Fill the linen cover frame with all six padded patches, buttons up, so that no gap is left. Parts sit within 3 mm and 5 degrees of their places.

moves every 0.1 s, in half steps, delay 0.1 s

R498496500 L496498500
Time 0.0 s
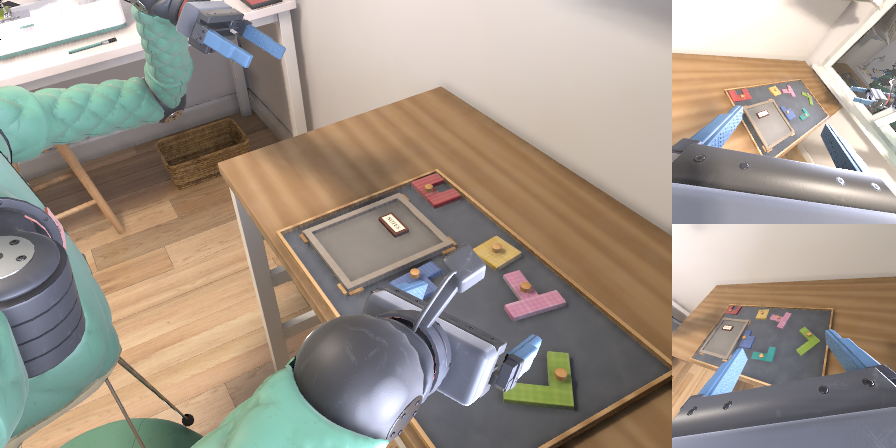C539 R521620358550552569579506439110e400604237 L463605483579543457469467411110e380668587

B500500494
B500500479
L498496500 B500500461
B500500449
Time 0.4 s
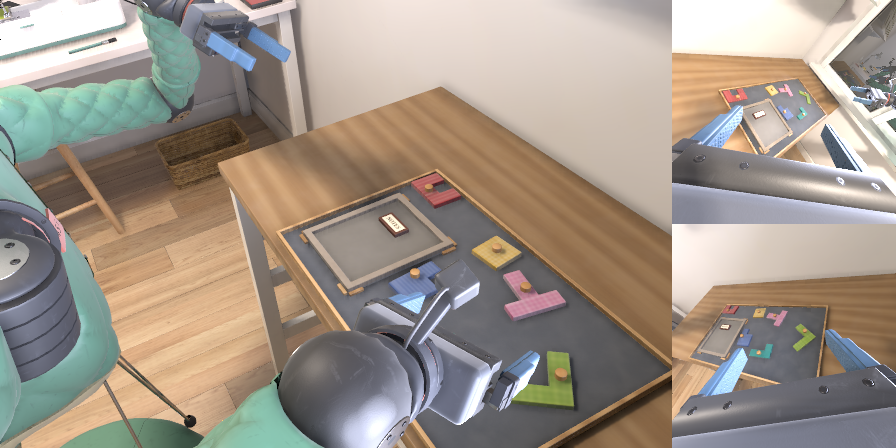C539 R519620351553552567576506436110e395604235 L466605478577543454466467412110e384668586

B500500446
B500500451
B500500464
hold
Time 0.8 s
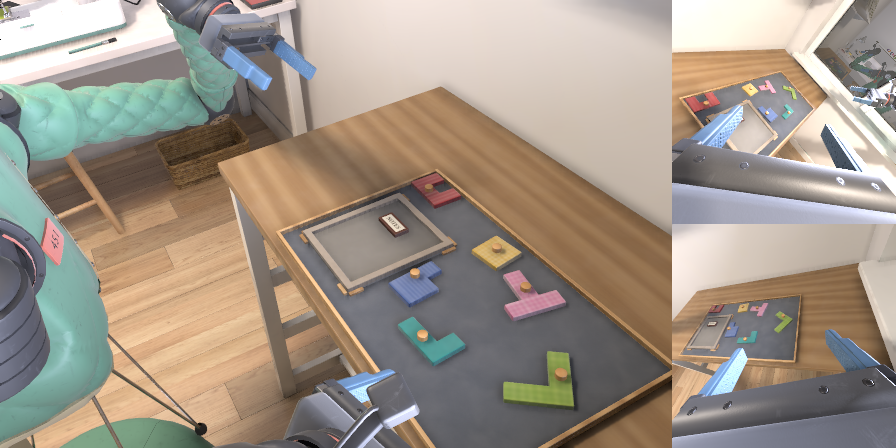C539 R509620327562552559566506425110e369605231 L474604461570544443453467418110e409668579

hold
hold
hold
hold
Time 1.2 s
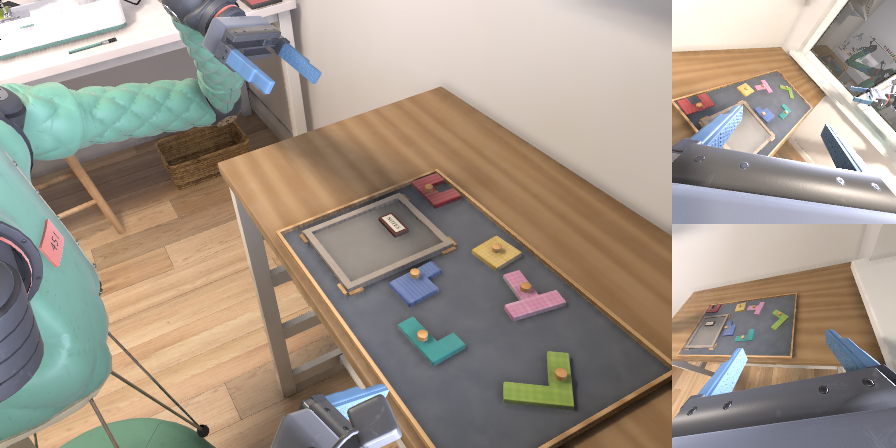C539 R507620325563552558565506424110e364604230 L475605459569544442452467419110e414668577

hold
hold
L508508499502502510460
L521524494504502524460
L540544487507504543460
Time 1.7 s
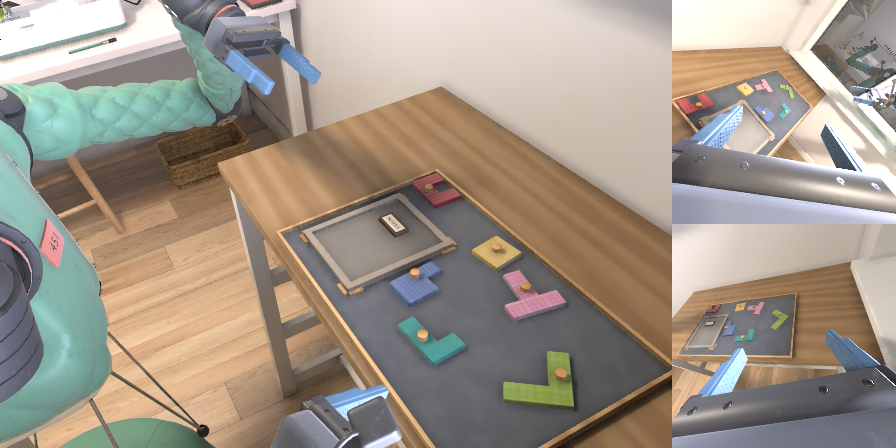C539 R507620325563552558565506424110e364604230 L475605459568545442453466419110e415668577

L552560481510506561460
L554570474517510574460
L550572471522516579462
L543564468526520583500
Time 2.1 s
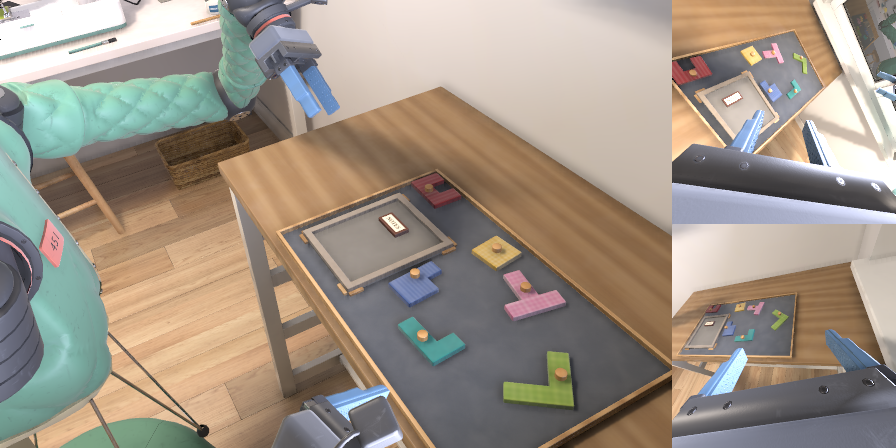C539 R507620325563552558565506424110e364604230 L486618455540572444465456417044e426661571

L537554465530522582500e599456412
L536540461533524577500e599452402
L539530457535528573500e592416411
L548524445533530565500e588368418
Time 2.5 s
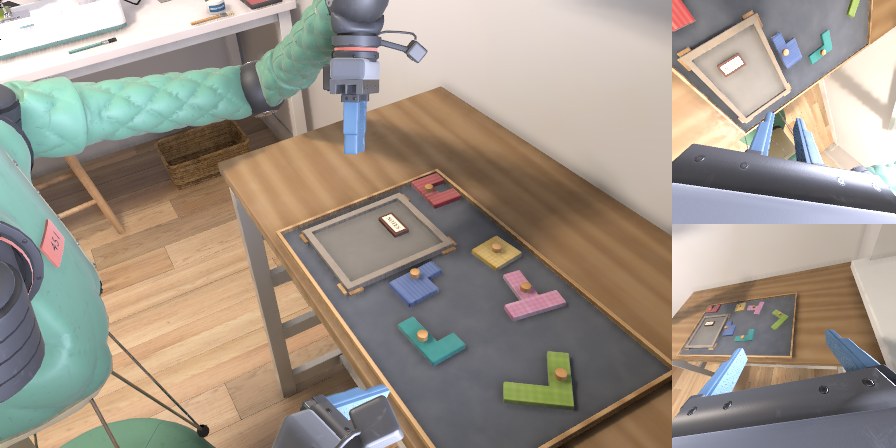C539 R507620325563552558565506424110e364604230 L495630448483590459479456413028e445652555

L556520436530528556500e581342413
L560526421524520536500e571344403
L562534410515512514500e556356399
L559546407504504489500e536370413
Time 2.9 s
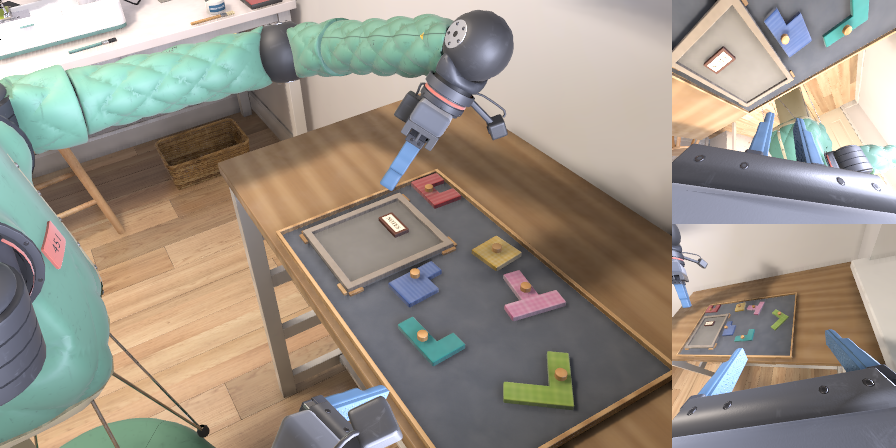C539 R507620324563552558565506424110e364605230 L507636434441580486477467409028e462622537

L561554406497498470500e526410425
L567558405490498451500e522464437
L575556404485498438500
L585548404482502428500e517524459
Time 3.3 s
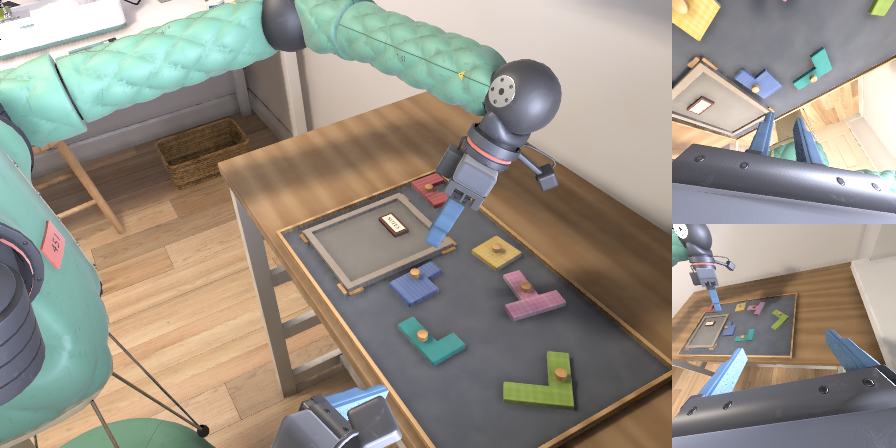C539 R507620325563552558565506424110e364604230 L521647414455588486471471409028e468603522

L593536405481506422500e514528465
L597526400484510419500e517520455
L593516403489512425500e516504449
L575522406496514440500
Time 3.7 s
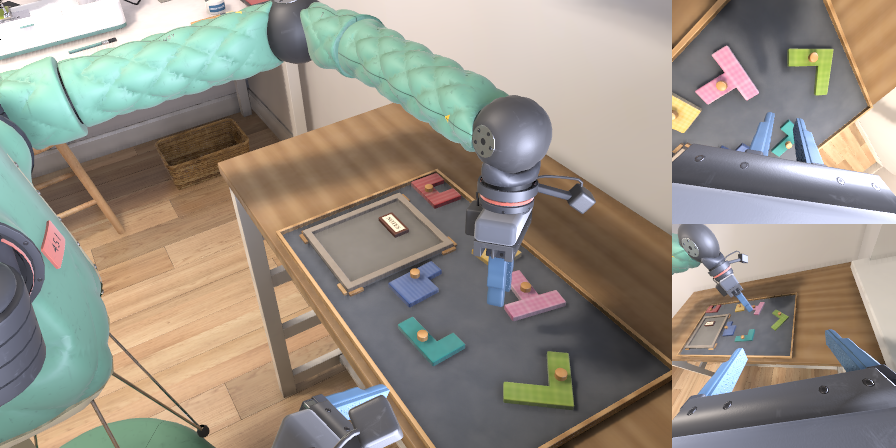C539 R507620325563552558565506424110e364604230 L540656395502597477455481413028e471605514

L556528422503512459500
L534532439506508475500
L518524460504504487500
L505510481503502495500
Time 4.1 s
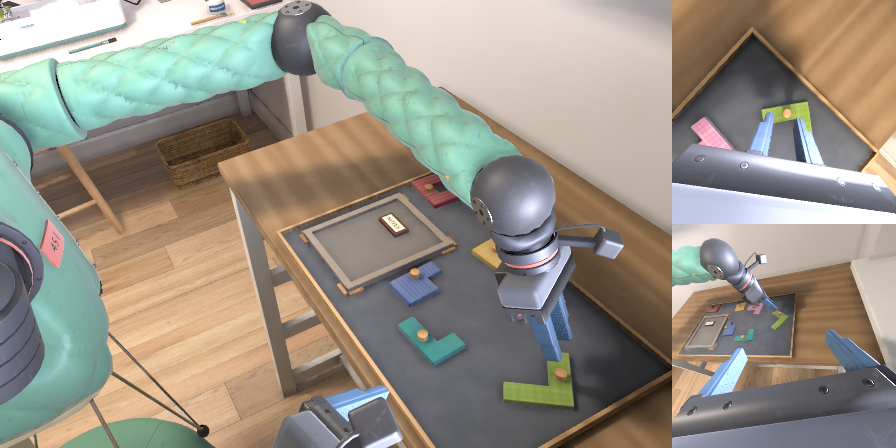C539 R507620324563552558565506424110e364604230 L553663379529593478445498417028e474605501

L499500494
hold
hold
hold
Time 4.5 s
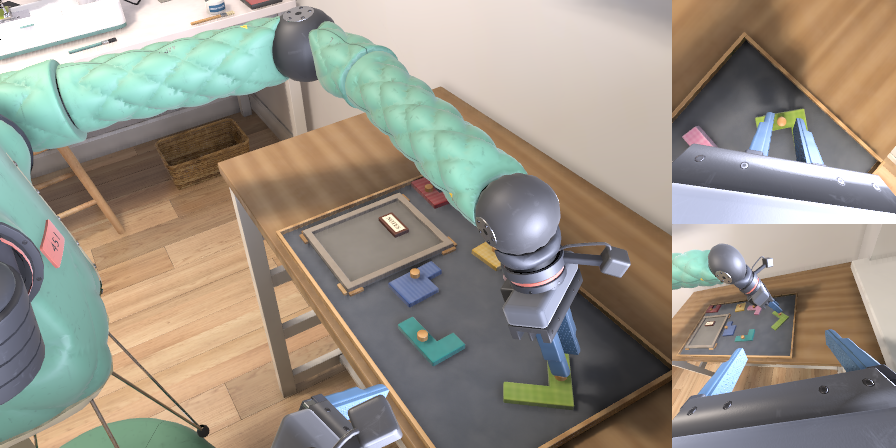C539 R507620325563552558565506424110e364604230 L554665376531593479444500417028e475606497

hold
L496496499
L494494499
hold
hold
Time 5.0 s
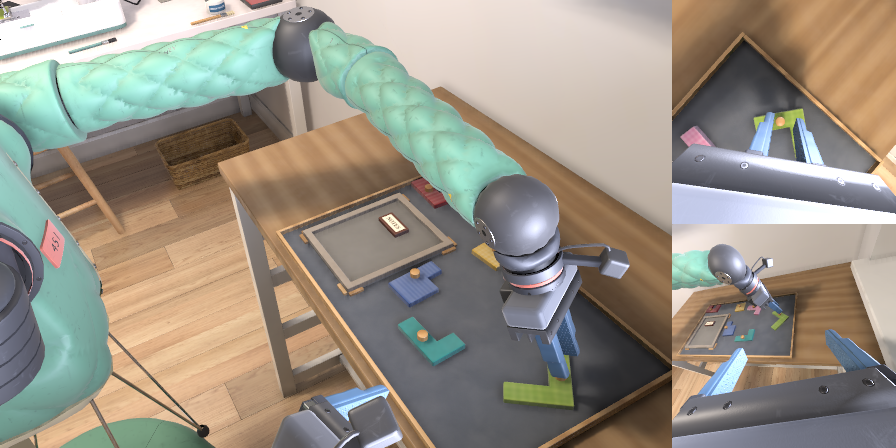C539 R507620325563552558565506424110e364604230 L554664376531593479444500417028e475606497

hold
L501510504
L503524506
L501528506
L498522502
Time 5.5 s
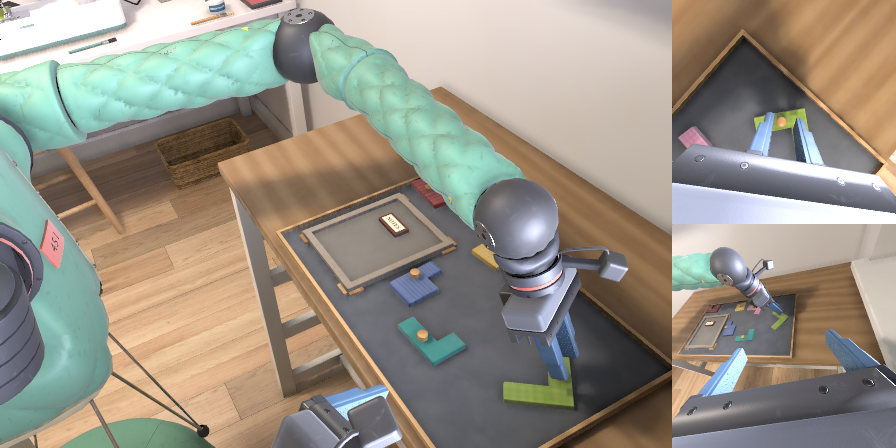C539 R507620325563552558565506424110e364604230 L554667376531593479444500417028e475607498

L498512500
L498508500
hold
hold
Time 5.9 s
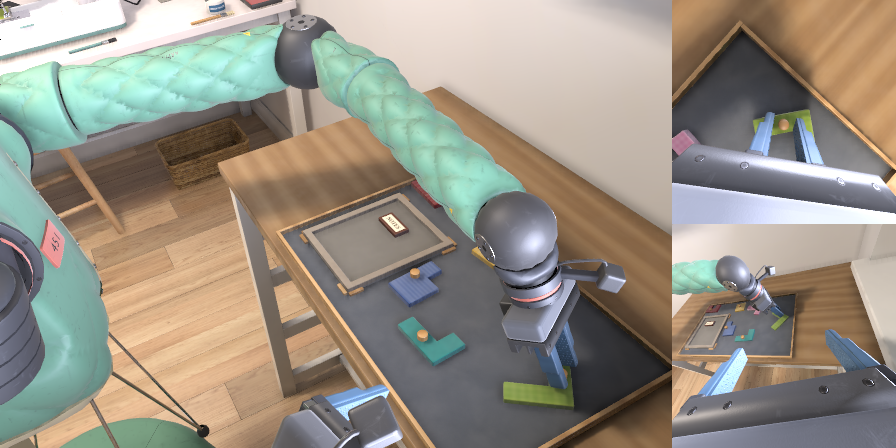C539 R507620325563552558565506424110e364604230 L555671376531593479444500417028e475610498

hold
L496496501498502500472
hold
L498496502500500498500
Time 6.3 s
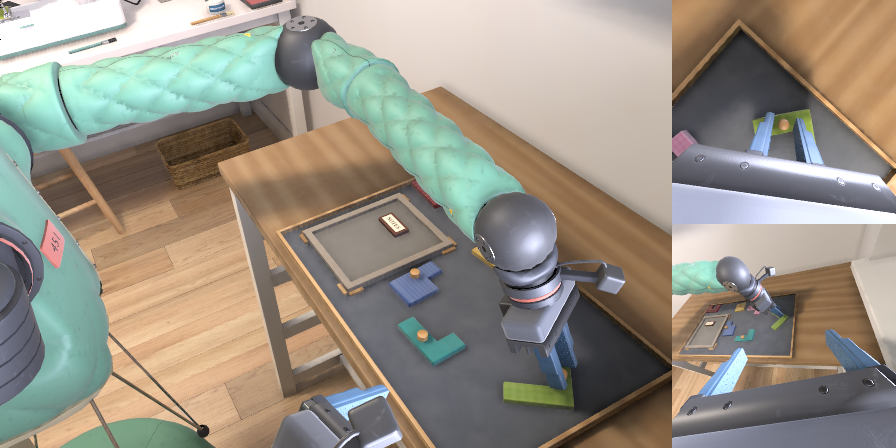C539 R507620325563552558565506424110e364604230 L555671376530593478443499418028e475610498

L498496500
hold
hold
L498490500500500500500
L498476500
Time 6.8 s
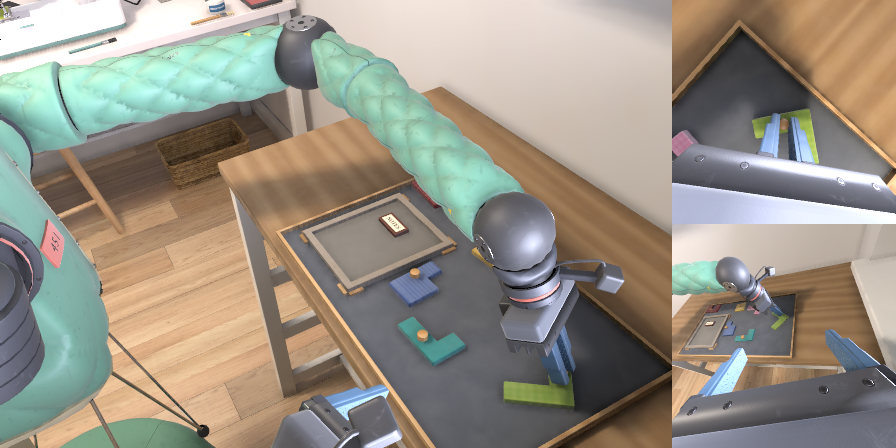C539 R507620325563552558565506424110e364604230 L555671376531593479443500418013e475610498

L493462509500498500500
L486456525500494500500
L476458549500488500500
L466464575500482500500
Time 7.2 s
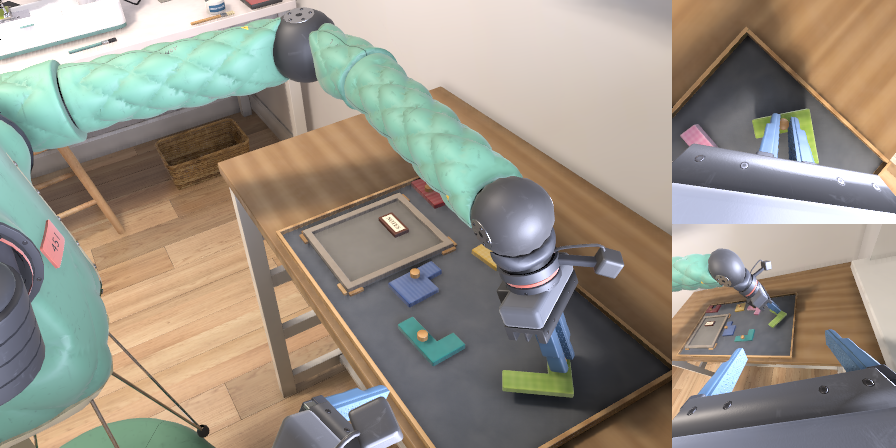C539 R507620325563552558565506424110e364604230 L554665378532593479445500416013e474606500

L456474597500476500500
L448486612500472502500
L445496617500472502500
L445500619500472502500e459484594
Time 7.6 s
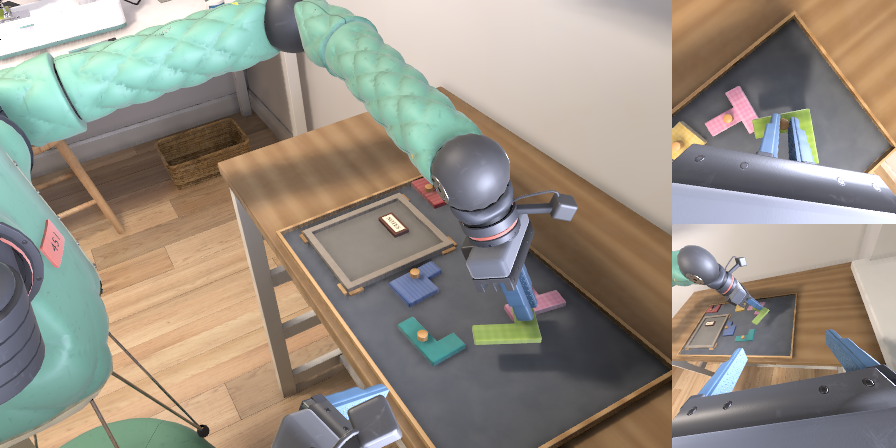C539 R507620325563552558565506424110e364604230 L545660397535592484459500409013e469600518

L444498623500470502500
L443496619500470502500
L444498621500470502500
L444500623502468502500
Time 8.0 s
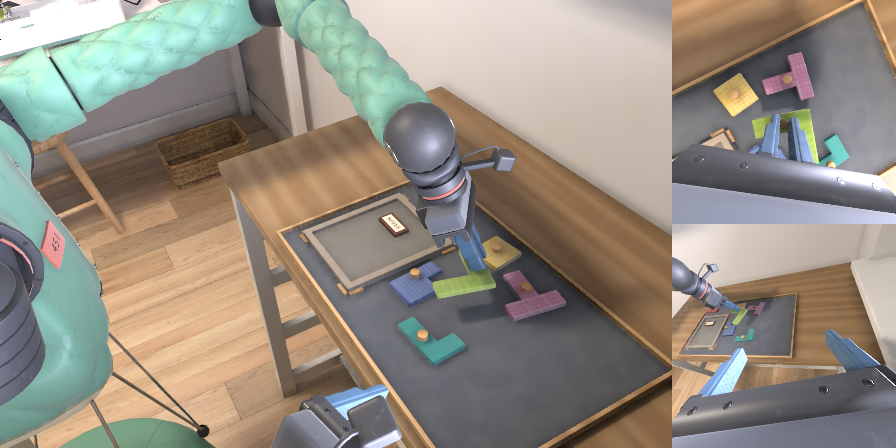C539 R507620325563552558565506424110e364604230 L534660421537593491479499402013e459597539

L447502617502470500500e443492583
L451506604500474500500e449496568
L460512584500480502500e457504556
L471520558500486502500e473514535
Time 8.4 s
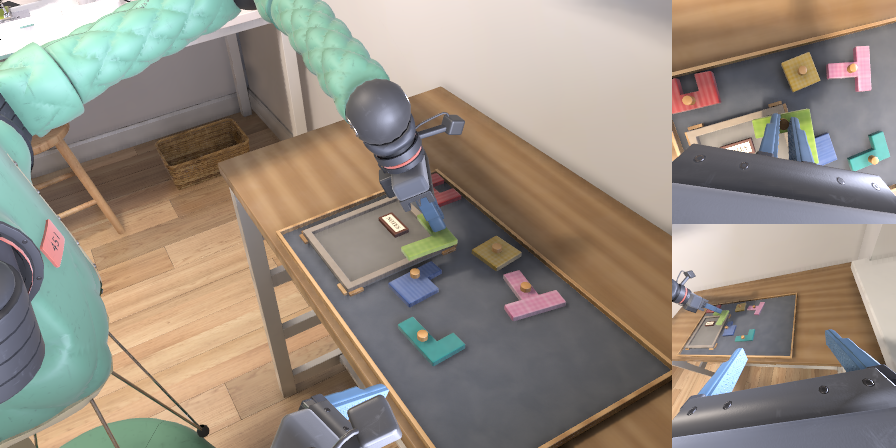C539 R507620325563552558565506424110e364604230 L523661445538592499500499400013e446595558

L484524535500490500500e489516516
L492526514500496500500e500514502
L497522505e506514497
L498510500e506512497
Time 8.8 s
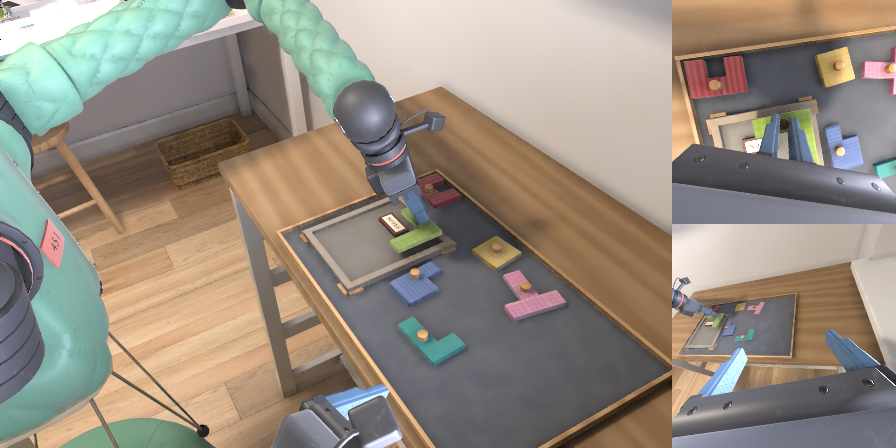C539 R507620325563552558565506424110e364605230 L519667453537593502507499400013e442598563

hold
hold
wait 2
L498498498
L498500498
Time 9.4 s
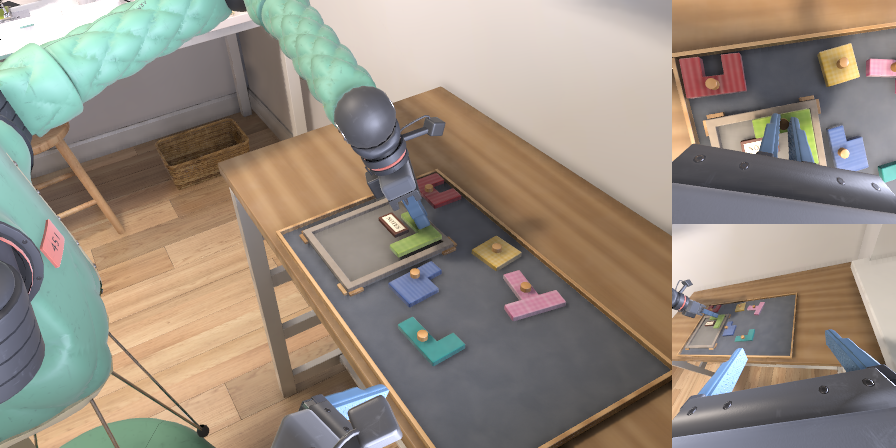C539 R507620325563552558565506424110e364604230 L519668454537593502507499400013e442598564

L498504500
L498506500
L500506500
L500506500
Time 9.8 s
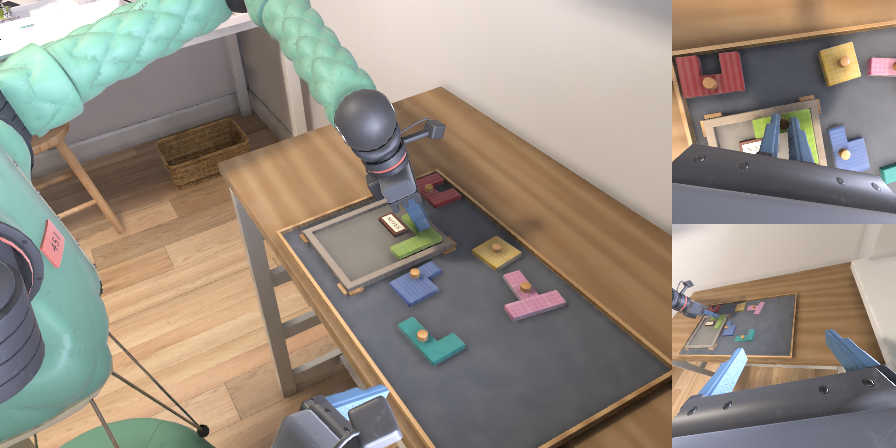C539 R507620325563552558565506424110e364604230 L519669453537593502507499400013e442599563

L500508500
hold
L500508500
hold
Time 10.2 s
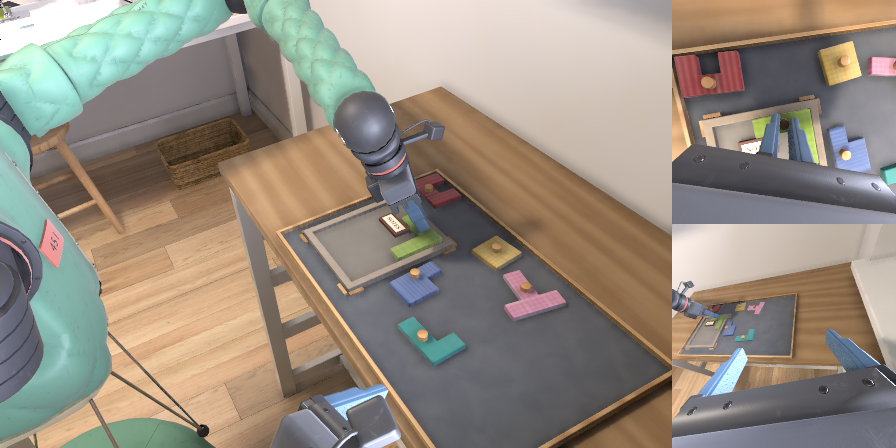C539 R507620325563552558565506424110e364604230 L519669453538593502507500400013e442600563

hold
hold
hold
L500498500
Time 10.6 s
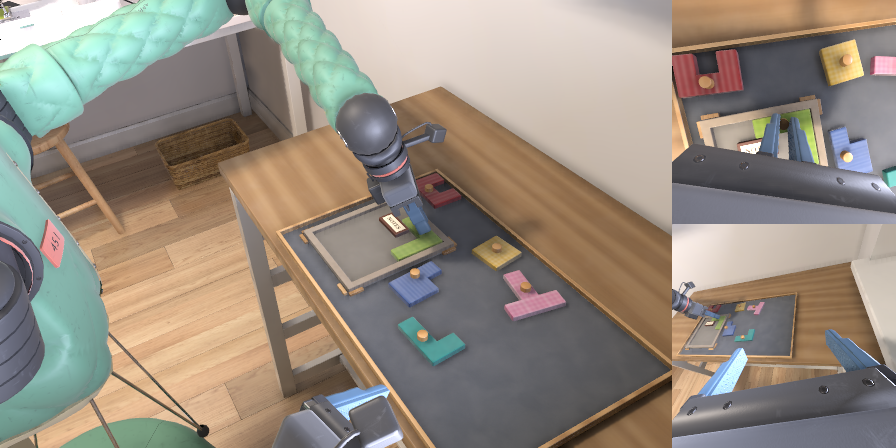C539 R507620325563552558565506424110e364604230 L519670453537593502507500400013e442600563

hold
hold
L500500500
hold
hold
L498498500
hold
hold
hold
L498496500
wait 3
L498498500500500500515
hold
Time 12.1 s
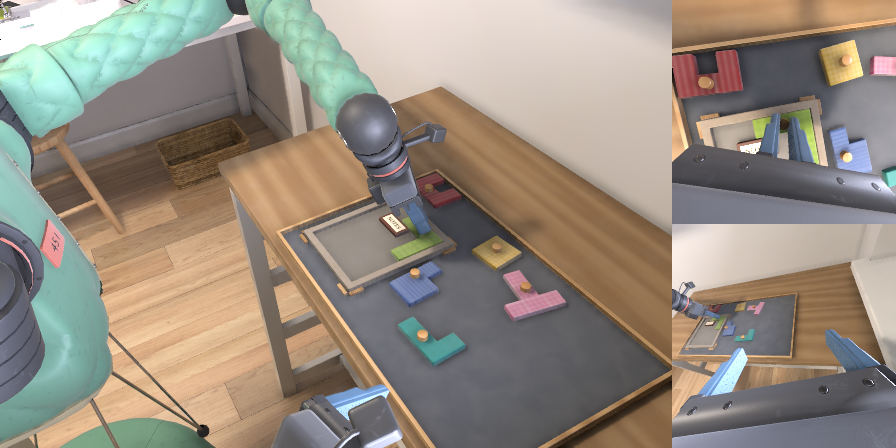C539 R507620325563552558565506424110e364604230 L519670453537593502507499400013e442600563

hold
hold
L496492501
L498480500
L502466498
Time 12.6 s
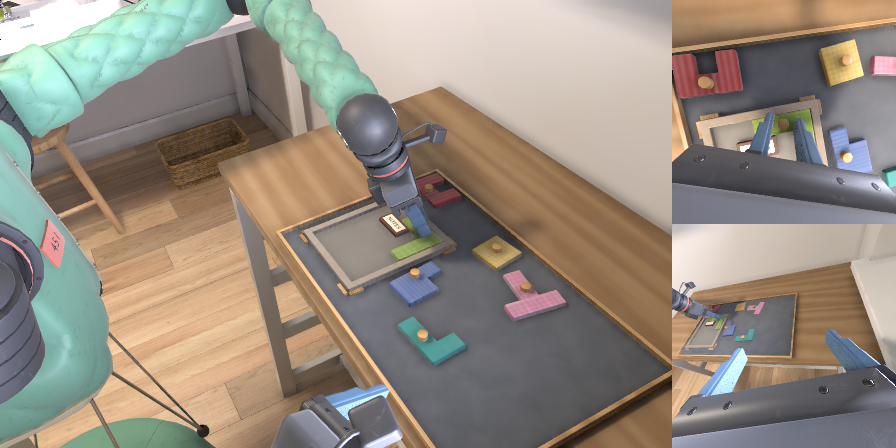C539 R507620325563552558565506424110e364604230 L519670453537593502507500400028e442600563

L511460492500502500500
L522462486500504500500
L541470477500508500500
L558480470500512502500
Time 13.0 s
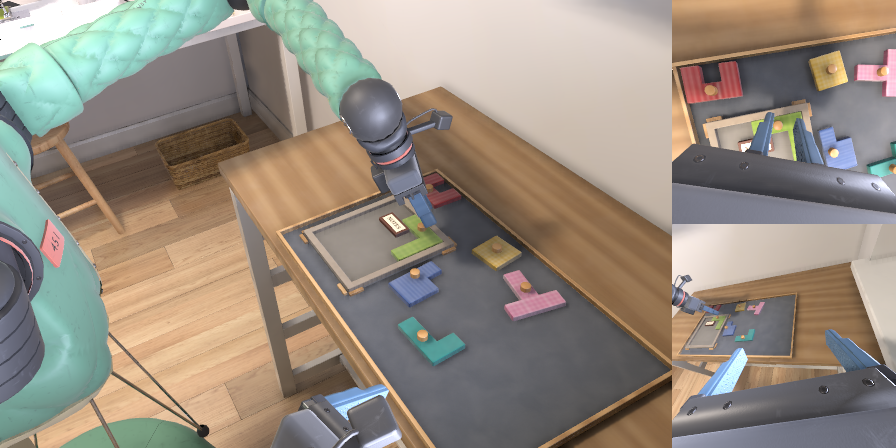C539 R507620325563552558565506424110e364604230 L522663451537593502506500400028e443597561

L571490462500514502500e544506446
L576496457500514502500e546508439
L572506459500514500500e545514440
L561518465500512500500
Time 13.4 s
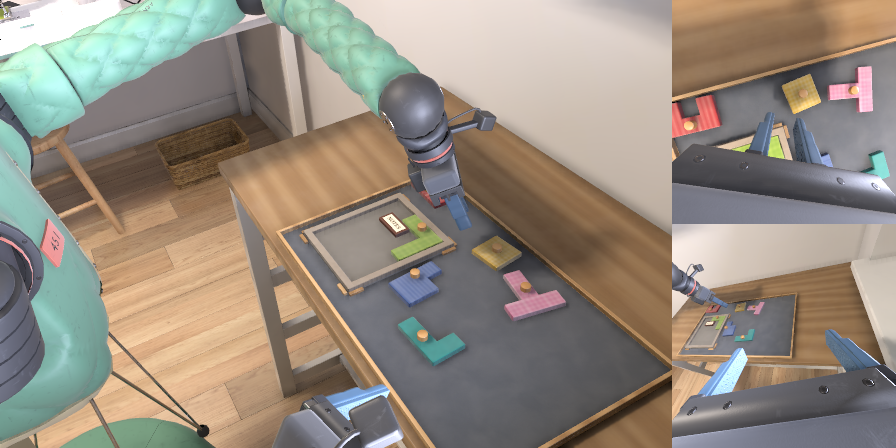C539 R507620325563552558565506424110e364604230 L536661444535594499496500400028e451597551

L541524477500508500500
L526526485500506500500
L511526494
L502524500
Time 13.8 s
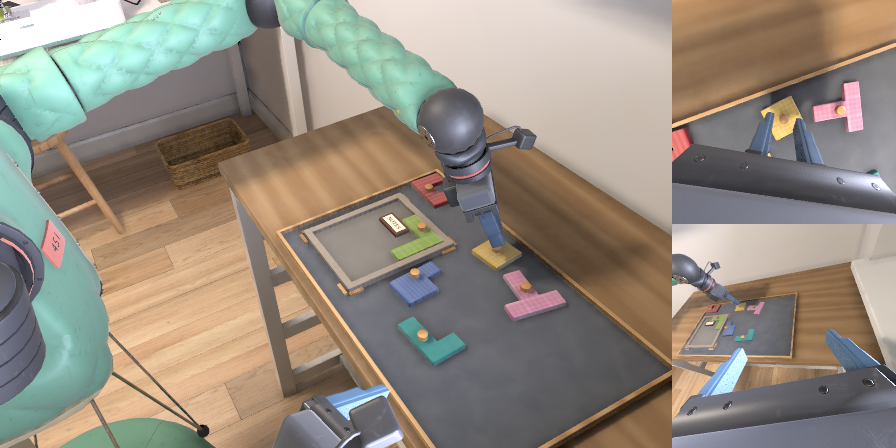C539 R507620325563552558565506424110e364604230 L547666438534594497489500401028e457601544

L496522501
L498514500
L498506500
hold
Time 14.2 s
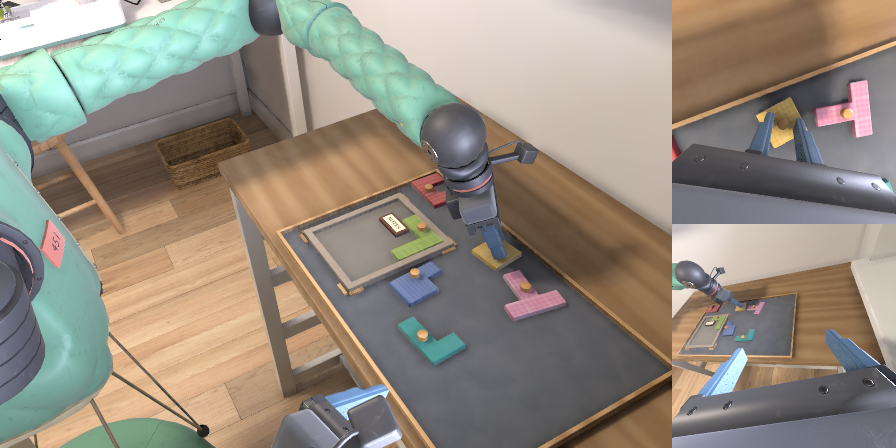C539 R507620325563552558565506424110e364604230 L547671437534594496489500401028e457604543

hold
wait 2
L498496502
L499496504
hold
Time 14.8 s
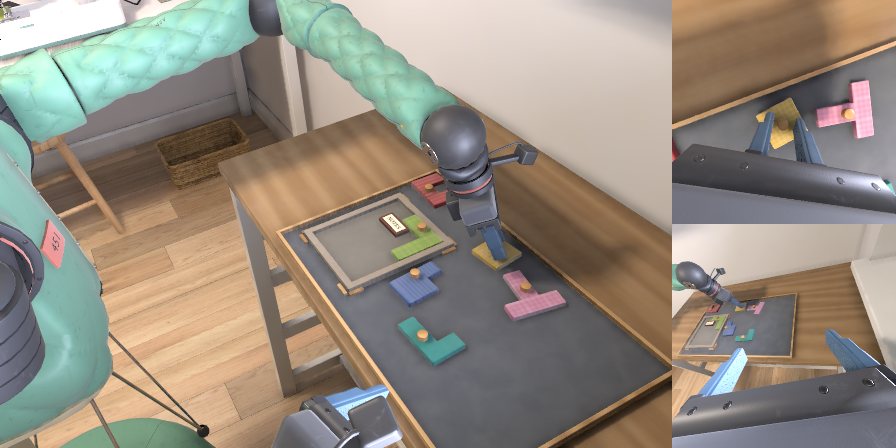C539 R507620325563552558565506424110e364604230 L547672438534594496489500401028e457604543

hold
L498496500500500498472
hold
hold
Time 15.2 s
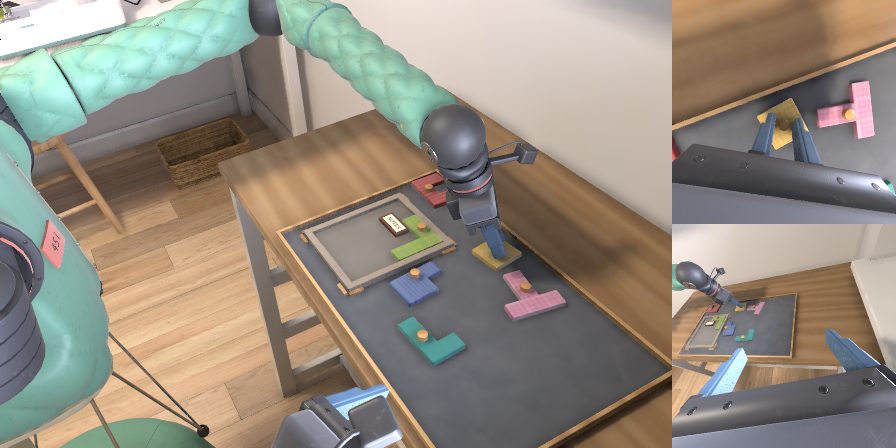C539 R507620325563552558565506424110e364604230 L547672438535594496489500401013e457604544

hold
hold
L498488500
L498474500
L489462504
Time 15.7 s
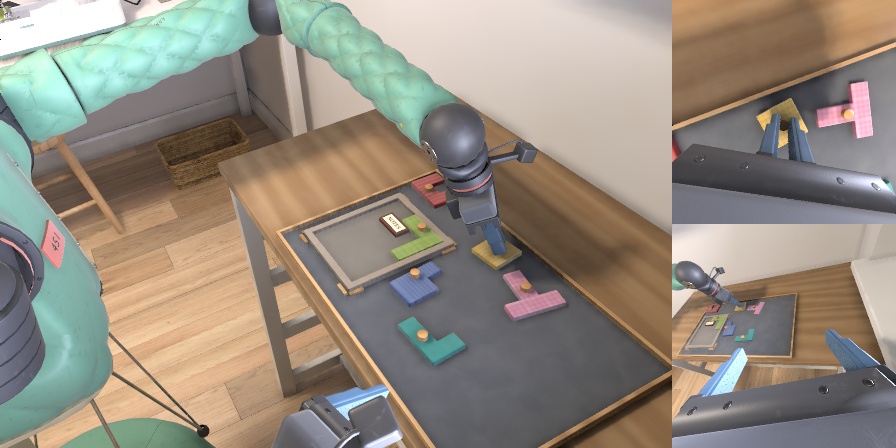C539 R507620325563552558565506424110e364604230 L547670438535594496489500401013e457603544

L473458509500502500500
L450460515
L424462519498504502500
L403472525498506500500e462478549
